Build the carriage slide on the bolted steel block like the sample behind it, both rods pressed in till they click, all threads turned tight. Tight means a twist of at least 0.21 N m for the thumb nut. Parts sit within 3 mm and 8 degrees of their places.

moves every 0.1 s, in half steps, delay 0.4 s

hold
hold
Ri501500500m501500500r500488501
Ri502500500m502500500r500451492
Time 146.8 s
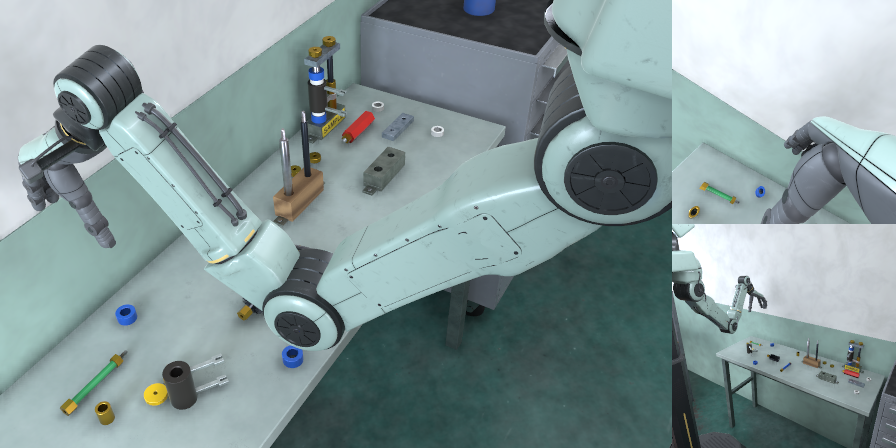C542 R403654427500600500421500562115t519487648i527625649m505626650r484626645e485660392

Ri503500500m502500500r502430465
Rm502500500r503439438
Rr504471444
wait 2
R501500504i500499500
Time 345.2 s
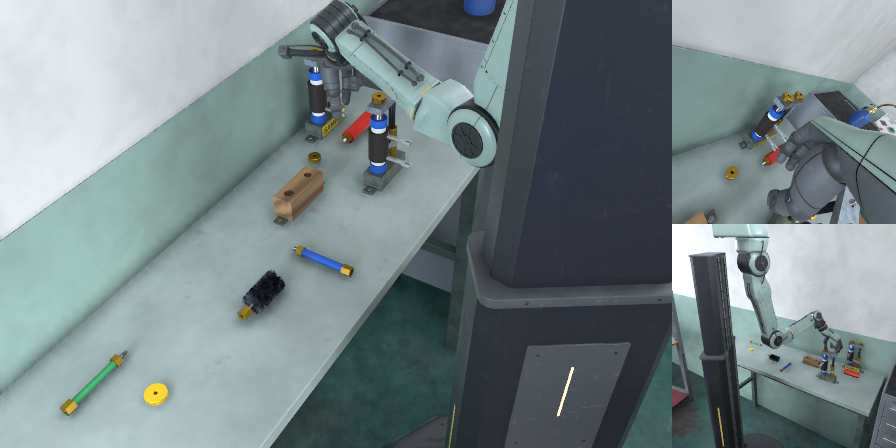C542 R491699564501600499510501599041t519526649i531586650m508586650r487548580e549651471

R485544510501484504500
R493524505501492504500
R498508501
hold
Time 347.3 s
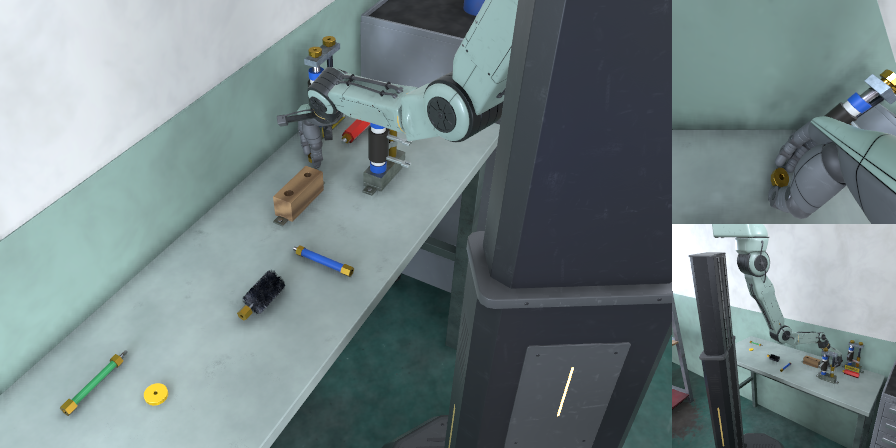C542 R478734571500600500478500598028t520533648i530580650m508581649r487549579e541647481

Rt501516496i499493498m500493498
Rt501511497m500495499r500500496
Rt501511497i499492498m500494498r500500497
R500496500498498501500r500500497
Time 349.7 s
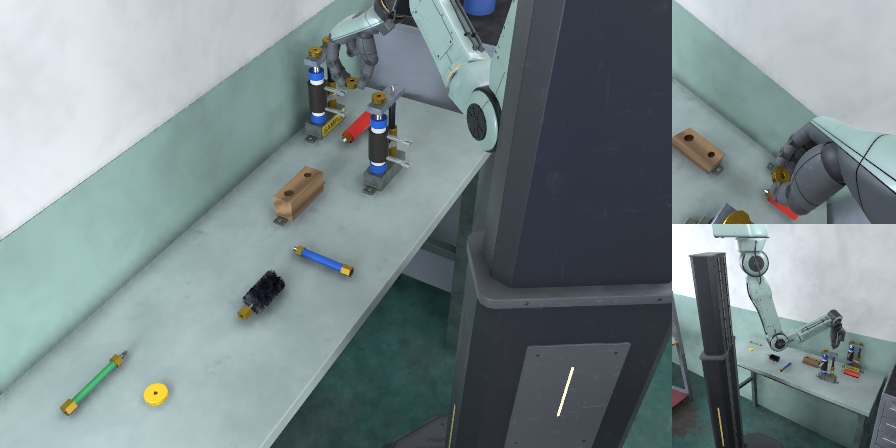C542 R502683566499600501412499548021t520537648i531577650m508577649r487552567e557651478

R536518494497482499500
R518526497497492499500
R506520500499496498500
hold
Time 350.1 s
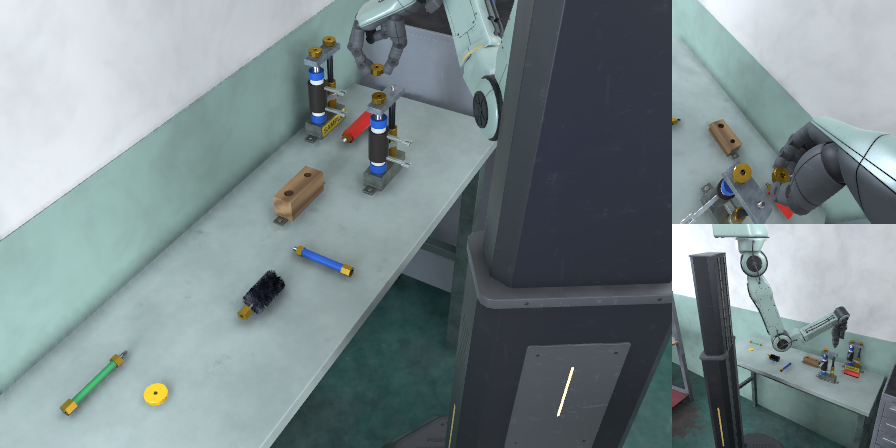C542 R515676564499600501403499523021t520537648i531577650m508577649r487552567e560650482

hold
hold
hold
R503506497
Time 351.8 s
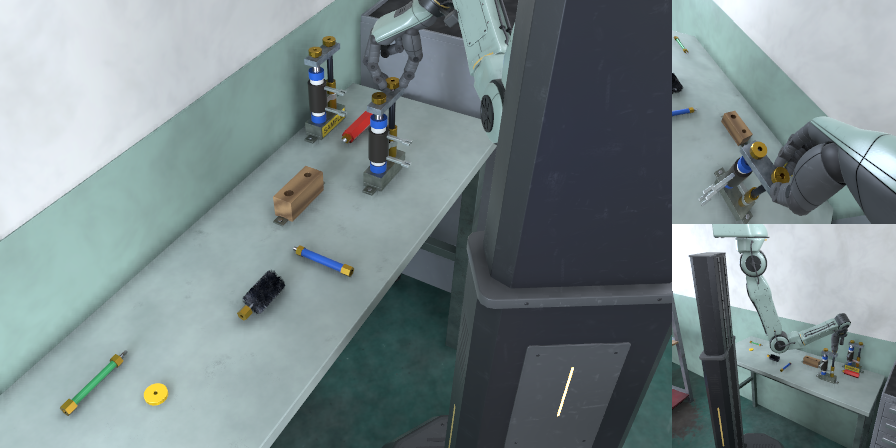C542 R521683562500600500403500524021t520536648i531576650m508576649r487552567e562651479

R499500503502568499500
R499500503502566499500
R499500503500564500500
R499500503500564500500t503517495i499494498
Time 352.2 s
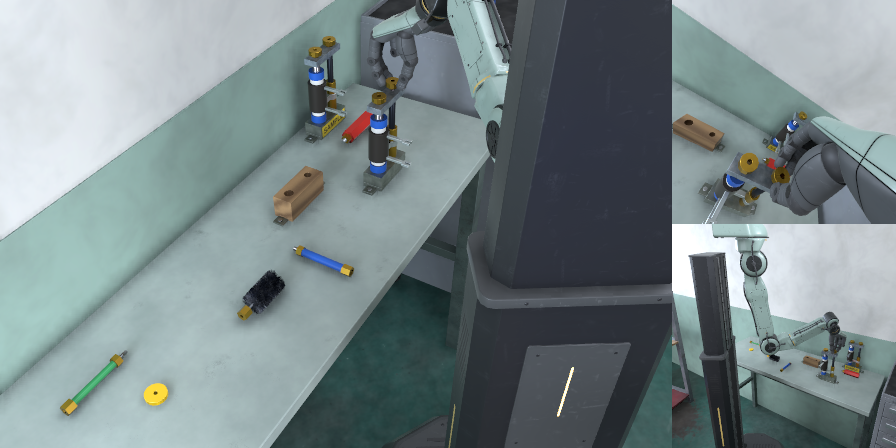C542 R520683562500600499429501570021t519536648i530576650m508576649r487552567e563654466

R499500503502564499500
R499500503501566497500
R499500503499568498500
R499500503500570500500
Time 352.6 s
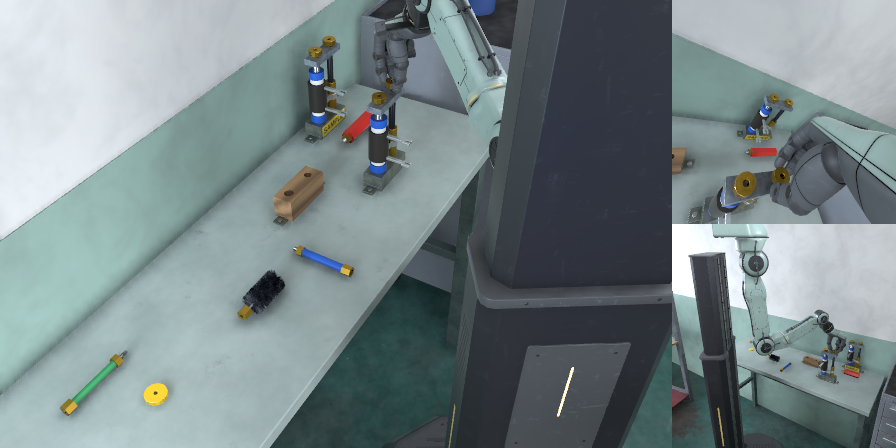C542 R520683562500600499472501596021t519536648i530575650m508576649r487552567e563654460

R499500503500576500500
R501500502499580498500
R501500502499580498500t501509498i500496499m500497499
R501500502499574498500t500501500i500499500m500499500
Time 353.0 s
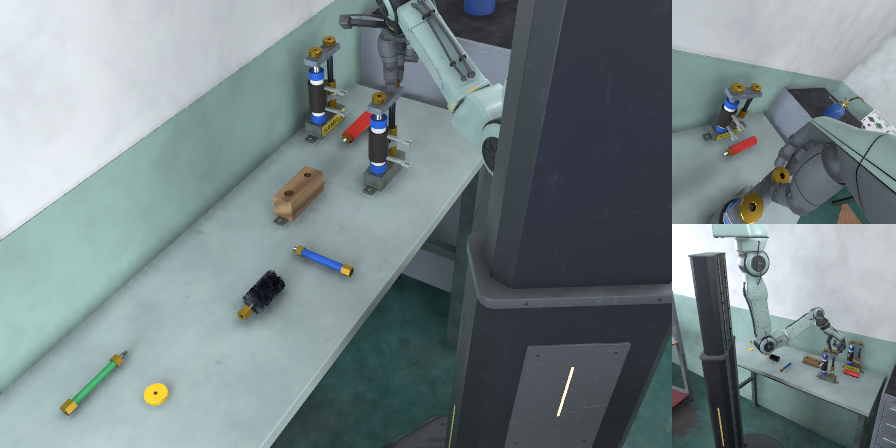C542 R520683562500600499521501598021t520536648i531576650m508576649r487552567e560654462

R501500502499538498500t500499500i500501500m500501500
R501500502497474499500
R500500500498428501500t501500500i500502500m500501500
R504498499500418500500t500499500m500501500
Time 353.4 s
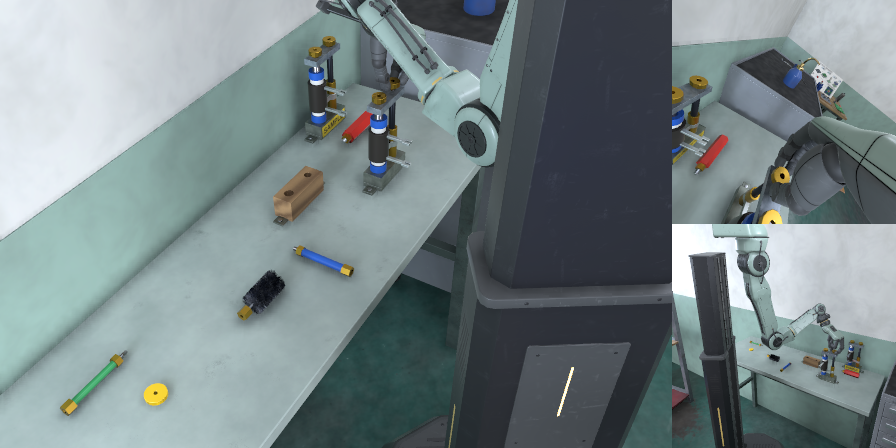C542 R520683562499600500571500570021t520536648i531576650m508576649r487552567e551651472

R504498499502420499500t500498500i500503500m500502500
R500500500501424502500
R498502501501430502500
R501500502501432502500r500498504
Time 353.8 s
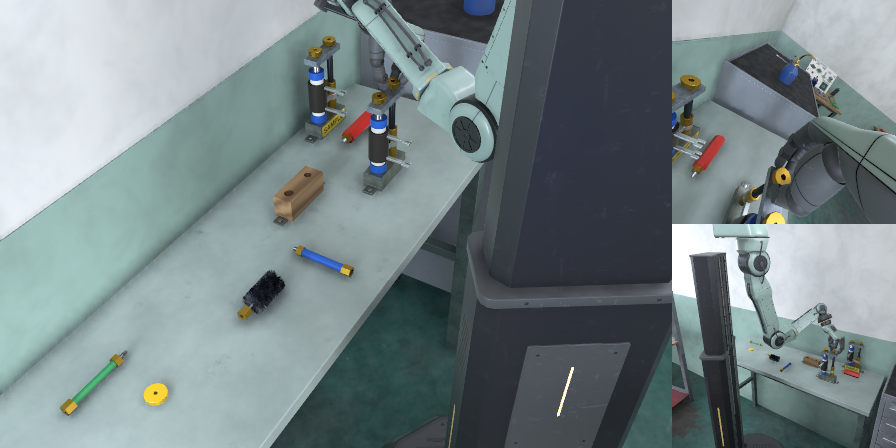C542 R520683563500600499564501576025t520534649i531577650m508578649r487552567e552652471

R502500499501434502500r500498506
R502498499501436502500t499500500
R500500500501438502500r500499504
R501500502501438502500i500501500m500501500r500499504
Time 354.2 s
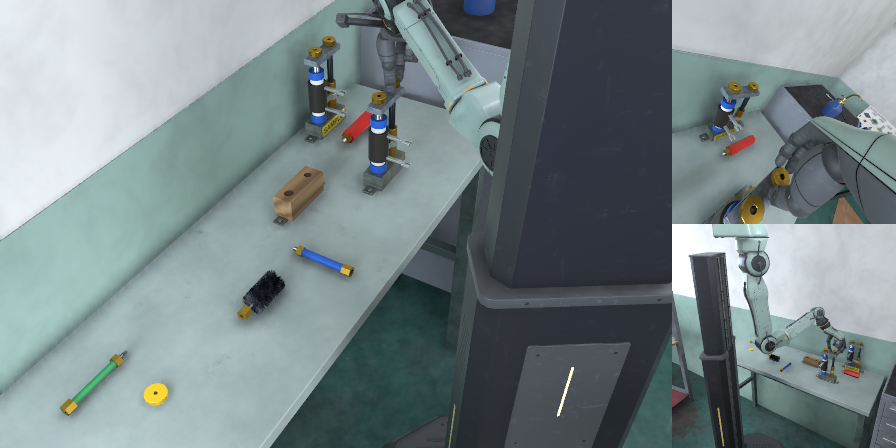C542 R520683563501600499512501599029t520532649i531580650m508580650r487552567e560654462

R501500502501436502500r500499505
R500500500500436500500
R500500500500434500500
R500500500498428501500
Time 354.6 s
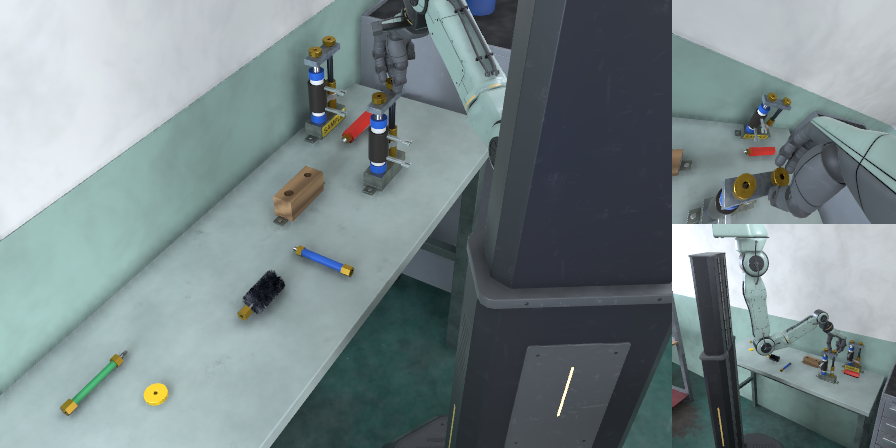C542 R520683562500600500463501593029t520532649i531580650m508580650r487550574e563654460

R501500502498424501500t500501500r500500501
R501500502498420501500t500505500i500497500m500496500
R500500500498414501500t500506500i500496500
R500500500500438500500t500501500i500496500m500495500
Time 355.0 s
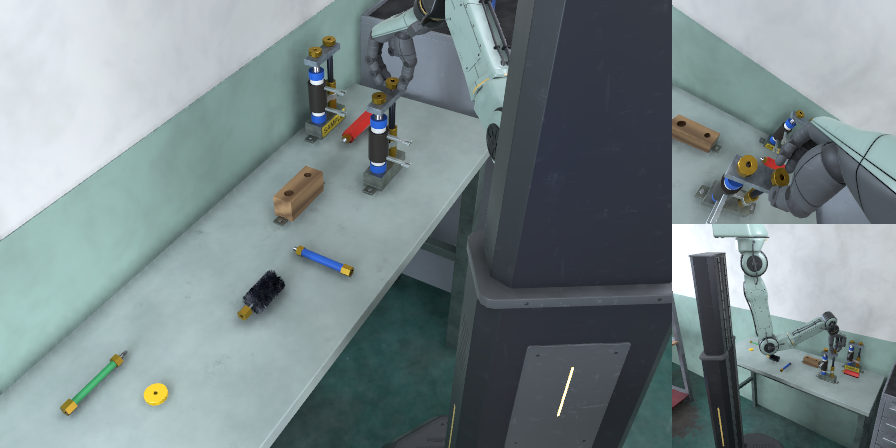C542 R520683562500600500424500564030t519531649i531581650m508581650r487549578e563653467

R501500502499508498500i500496500m500495500
R499500498497566499500i500496500m500495500
R499498496498584501500i499500500m500495500
R500498496500582500500t501504499i500499500m500499500
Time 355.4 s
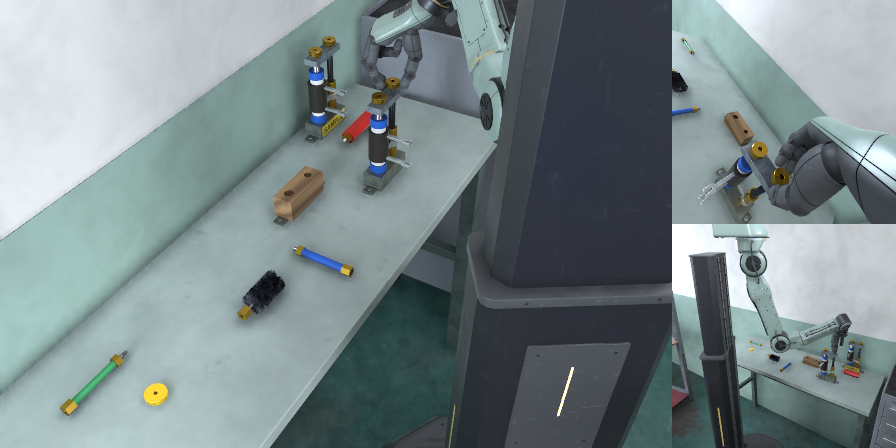C542 R520683562499600500400499509026t520533649i531579650m508578650r487549579e562650483

R502500499501578497500t501512498i499497499m500496498r500500499
R501502502501572497500t502517496i499493498m499492496r500500496
R500502500502568499500t502519495i499492497m499490495
R500500500502566499500i499491498m499489496r500500496
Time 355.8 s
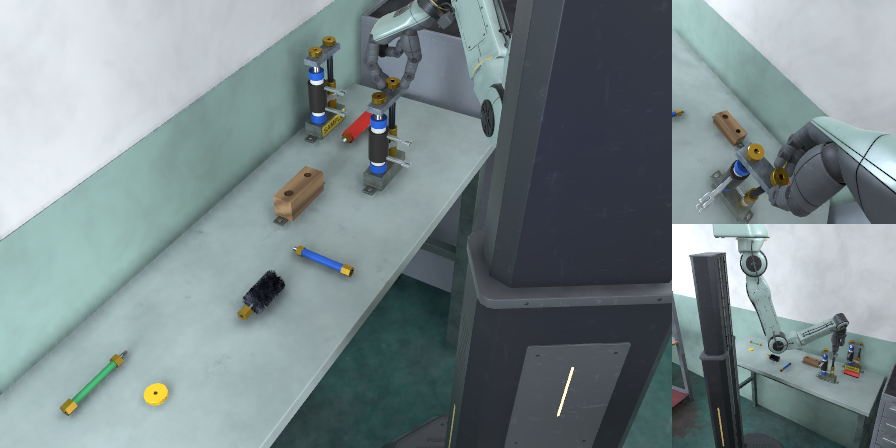C542 R520683563500600499407500538024t519532649i531575650m508574650r487549579e563652475

R500500500500566500500t501519495i499492498r500500497
R500500500500564500500t501518495r500500497
R500502500502562499500r500501497
R500500500502564499500
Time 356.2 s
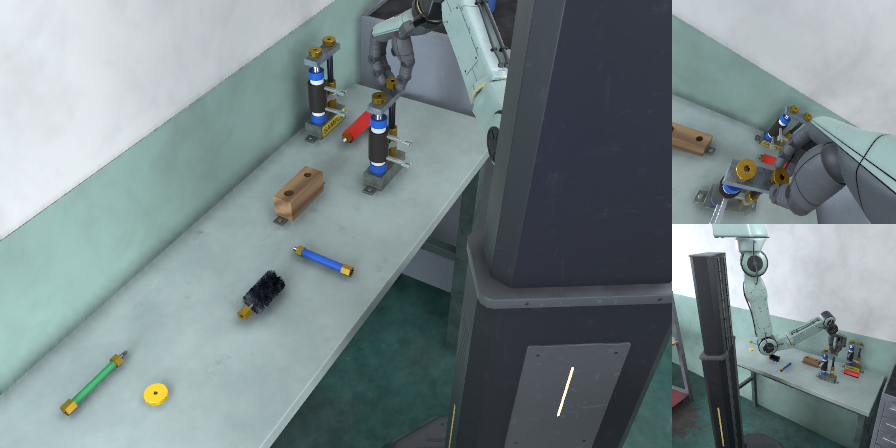C542 R520683563500600499441501581021t520534649i530575649m508575650r487549576e563654463

R500500500499566498500r500501497
R498502501499566498500
R498500501500570500500r500501497
R500500500500576500500
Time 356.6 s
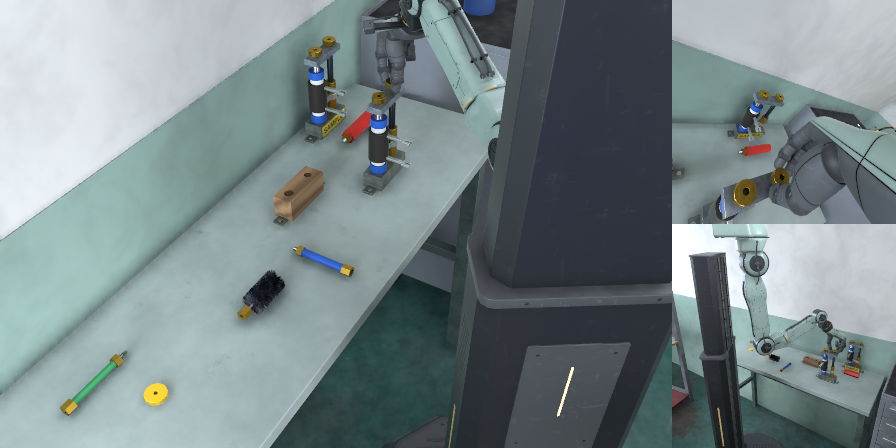C542 R520683563500600500486500599021t520534649i531574650m508574650r487549572e563654459

R500502500497580499500t501517495
R498500501497576499500t501508498i499496499m500495498
R498500501499570498500t500499500i500501500m500500501r500499501
R500500500500524500500m500501500
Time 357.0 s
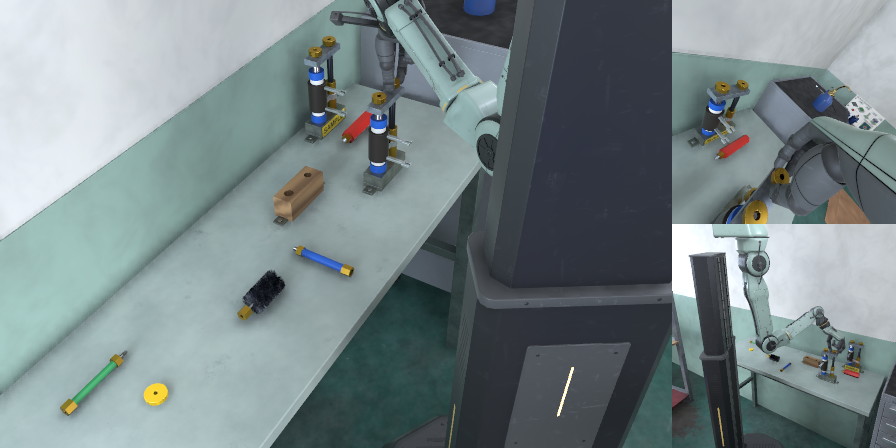C542 R520683563500600500537500593021t519535649i531574650m508574650r487550569e558653464

R500502500498460501500i500501500
R499502498498422501500t501500500i500501500m500501499
R501500497500416500500t500499500i500502500
R500498500500420500500t500495500i500504500m500504500
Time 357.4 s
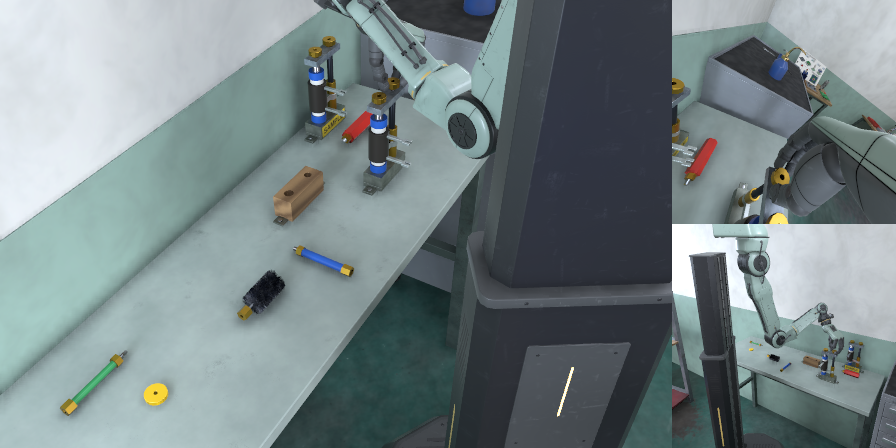C542 R520683563500600500578500563021t519534649i531574650m508575651r487551568e548650475

R499500503501426502500i500504500m500504500
R498500501501430502500t500498500r500500501
R500500500501432502500t500502500r500499505
R502500499501434502500r500499507
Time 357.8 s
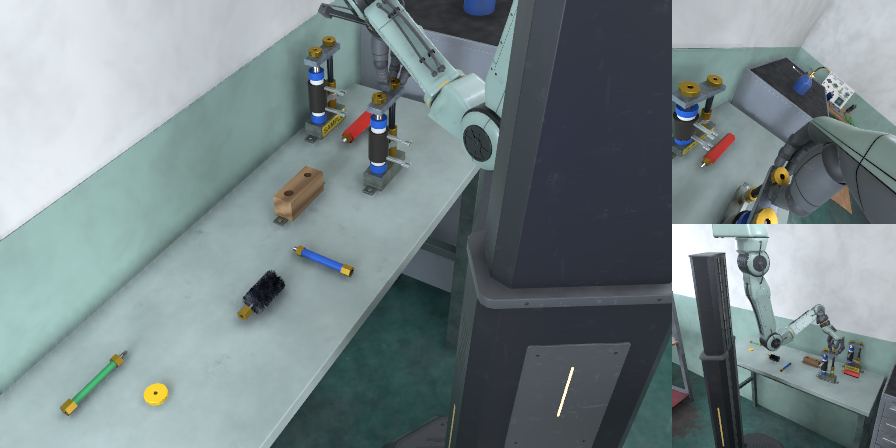C542 R520683562500600500549500587026t520532649i531577650m508577651r487550569e555653467

R502500499501436502500m500500499r500499507
R500500500501436502500r500499506
R501500502501436502500
R501500502501436502500r500500502
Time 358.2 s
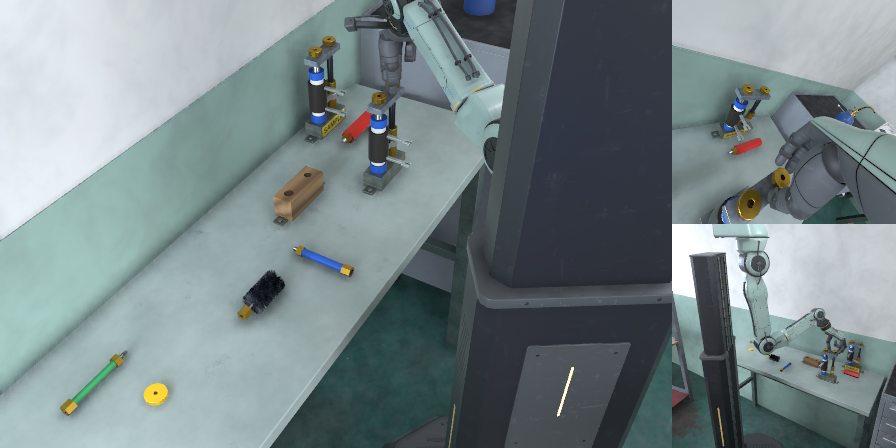C542 R520683563501600499497501600033t519529649i531581650m508581651r487550570e562654460

R500500500498436501500
R500498500498434501500
R501500502498428501500
R501500502500424500500t500502500i500498500m500499500
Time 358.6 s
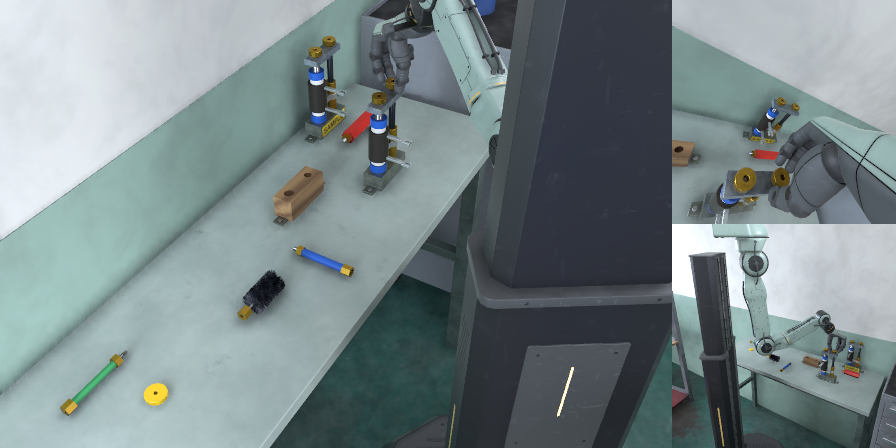C542 R520683563500600500450500587031t519531649i531581650m508581650r487548579e563654461

R501500502500418500500t500506500i500494500m500496500
R500500500498412501500m500495500
R500498500498432501500t500500499i500494500m500495500
R501498502498468501500i500494500m500495500
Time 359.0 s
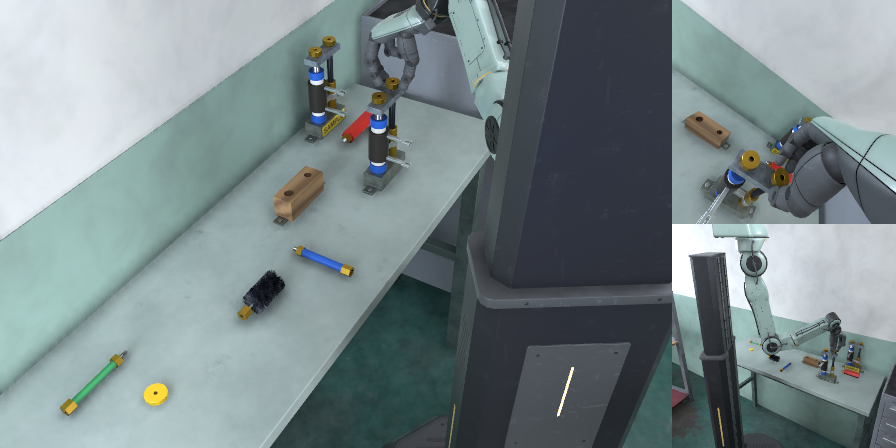C542 R520683562500600500414500550031t519531649i531581650m508581650r487548579e563653471

R500500500497492499500t499500499i500499499m500495500
Ri499497499m501500500
Rt500508499i499495499m500498499r500500499
R502500499500520500500t501513497i499492498m500496497r500500496
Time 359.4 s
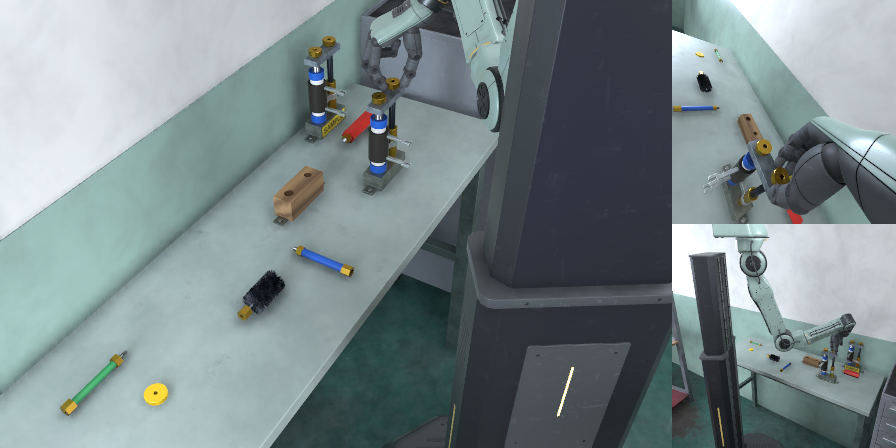C542 R520683563499600501400499494025t520533649i531576650m508576650r487548579e562648487

R500500500500556500500t502513497m499494497
R500500500500582500500t502513497i498491497r500500496
R499500498500584500500t502514497m499493498r500500497
R499500498502578499500t503516496i498490497r500500497
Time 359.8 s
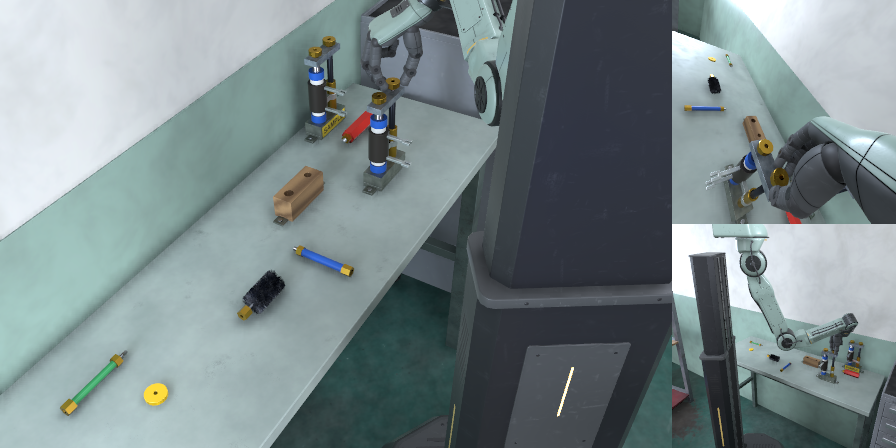C542 R520683563500600500400500490024t519532649i531575650m508575650r487548579e561648489

R500500500502576499500t504518495i498489497m500492497r500500497
R500500500502572499500r500501497
R499500498500566500500r500501497
R499500498500564500500r500501497
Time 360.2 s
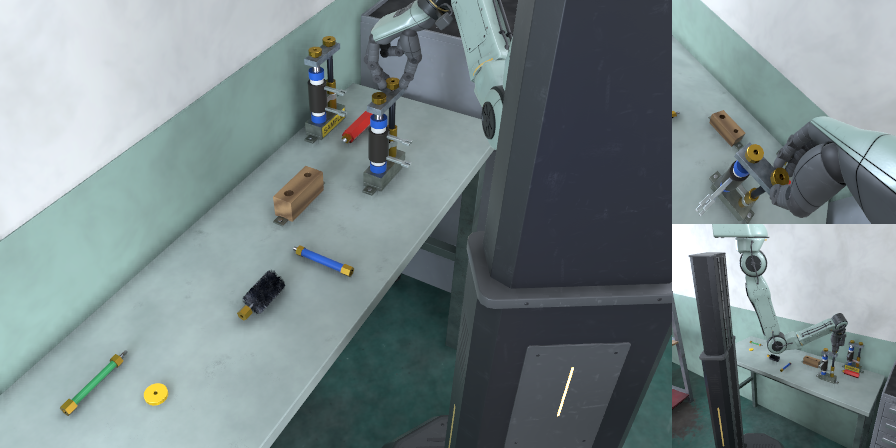C542 R520683563500600499409500541021t518534648i531574650m508574649r487548574e563652475

R499500498501564497500
R499500498501564497500r500501498
R497500499500564500500
R497500499500564500500
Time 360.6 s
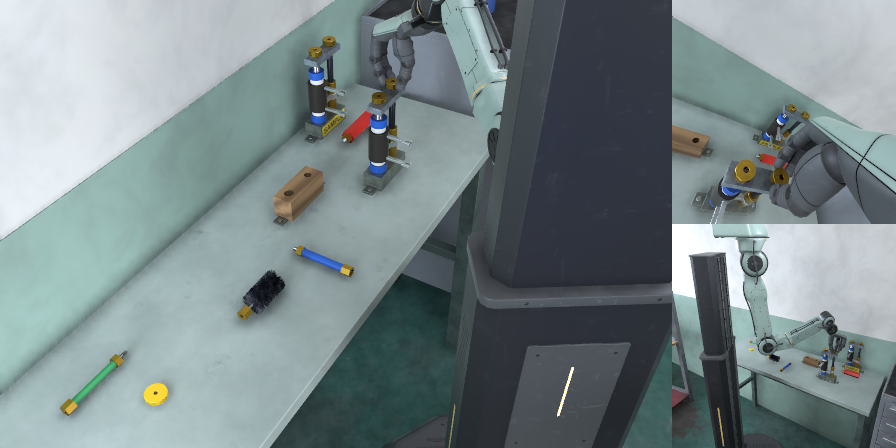C542 R520683563499600499444500583021t519534648i531574650m508574649r487549570e563654463

R497500499499566498500r499502499
R497500499499566498500
R497500499499570498500
R497500499497578499500
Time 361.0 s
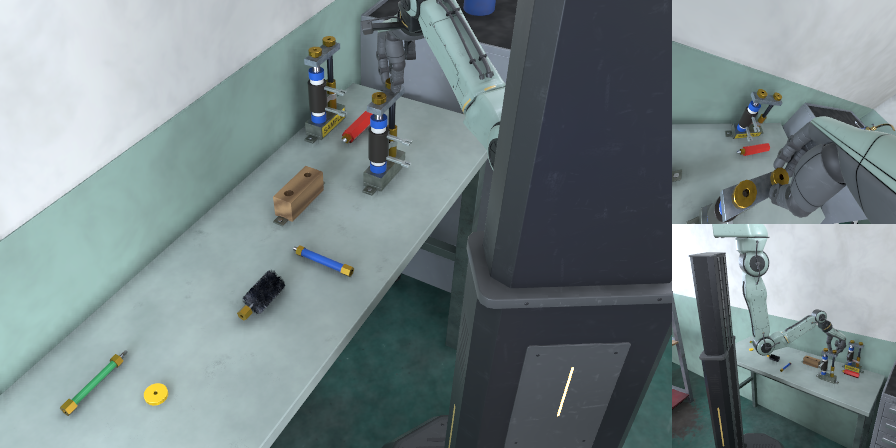C542 R520683563499600500489500599021t519534648i531574651m508574649r487550568e563654459

R498500501497582499500t502515496i499491497m500493497
R496500501499576496500t501506499i499496499m500497499
R496500500497564497500t501500500i500501500m500501500
R497500499497512499500t501500500
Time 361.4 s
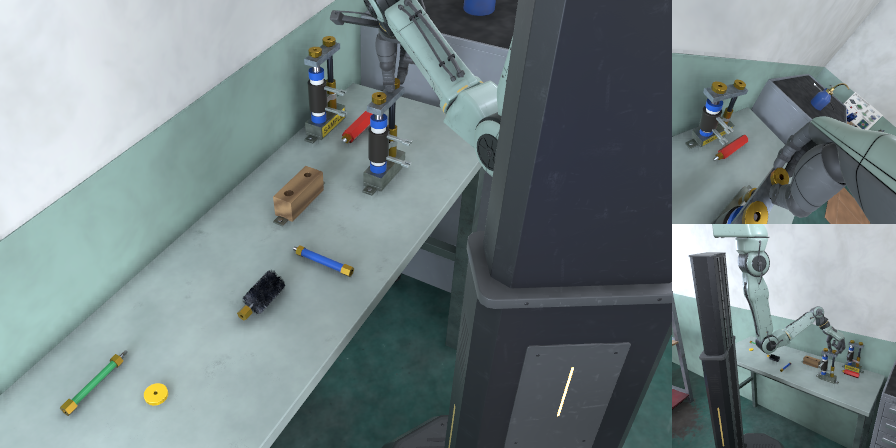C542 R521683563499600501539500592021t519534648i531574651m508574649r486552567e558653464

R498500501497448499500t501499500i500501500
R499500498498420501500i500501500m500500499
R501500497501418502500t500498500i500502500m500501500
R500500500501422502500t500496500i500504500m500504500
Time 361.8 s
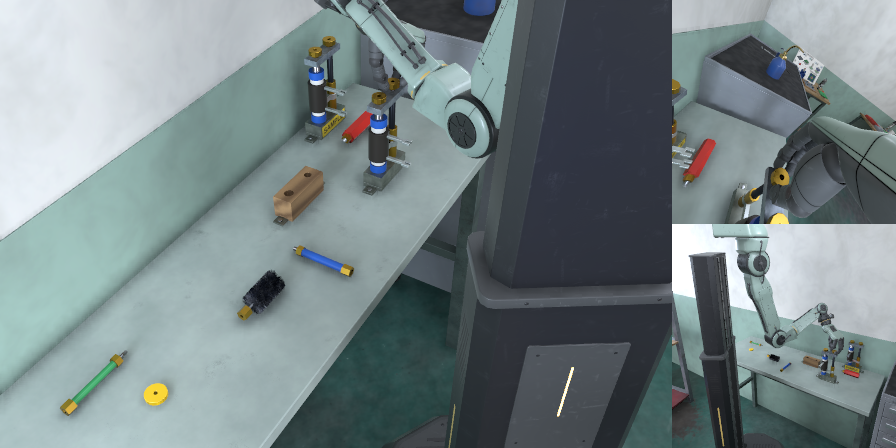C542 R520683563500600501582500557022t519533649i531574651m508575650r486552567e548650476

R498500501500426500500
R498502501500430500500t500499500m500503500r500499502
R500500500501434502500t500501500i500503499r501497507
R502500499501436502500t500502500m500501500r501497508
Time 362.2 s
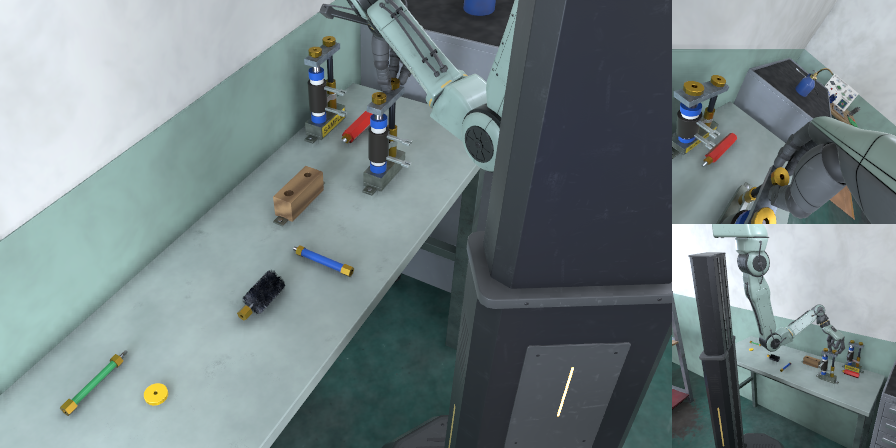C542 R520683562500600499546501589026t520532649i531577651m508577650r486552567e556653467

R501500497501436502500t500502500i500501499r501497508
R500502500501438502500r500499506
R501502502500438500500r500500504
R500500500500436500500
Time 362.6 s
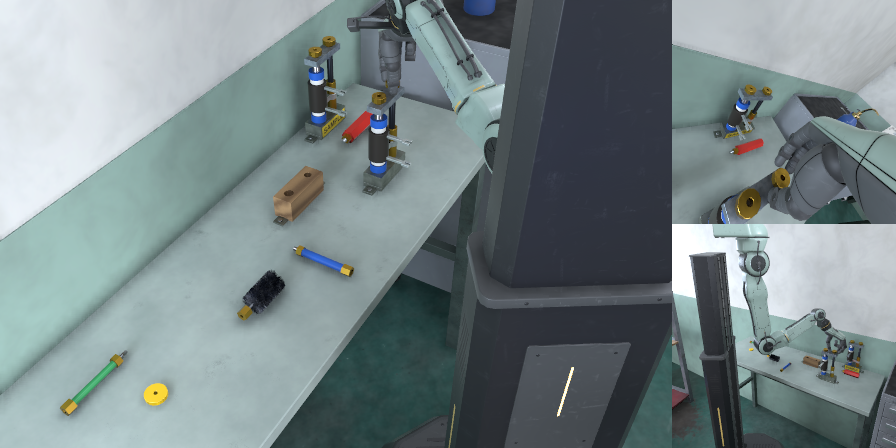C542 R520683563501600499500501600032t519529649i531580651m508580650r486552568e562654460

R500500500498434501500r500500501
R501500502498432501500
R503500501498428501500r500500501
R502500499498422501500t500502500i500499500m500498500
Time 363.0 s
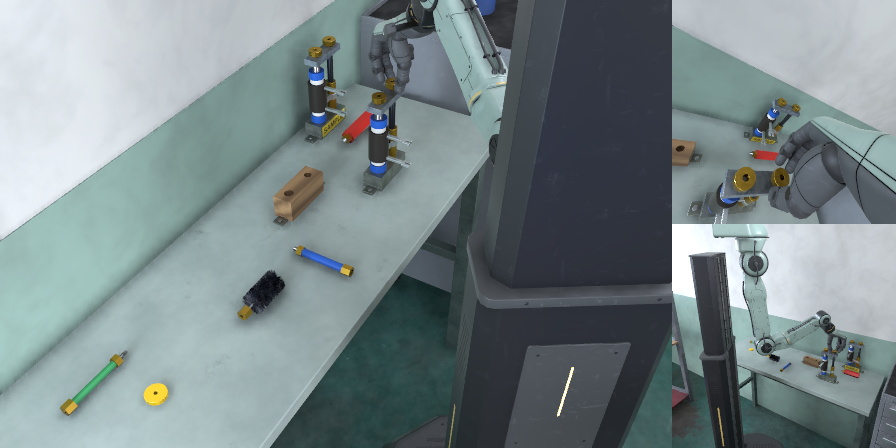C542 R520683563500600500448500586031t520531649i531581650m508581650r487548578e563654461

R500500500498416501500t500505500i500496500m500495500
R500500500500414500500
R500500500500464500500t500499500i500496500m500495500
R498500501497538499500i499496500m500498500
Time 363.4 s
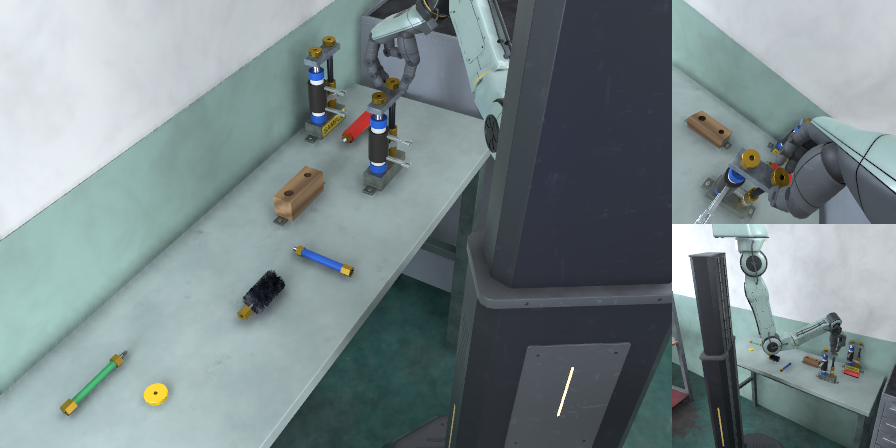C542 R520683563500600500412500548031t520531649i531581650m508581650r487548579e563652472

R499500498497578499500t500503499i499500500
R500498496500584500500t501511498i499499500m500497499r500500498
R501500497500580500500t501518496i499496499m500494498r500500496
R500502500500576500500t502519495i499493498m500492496
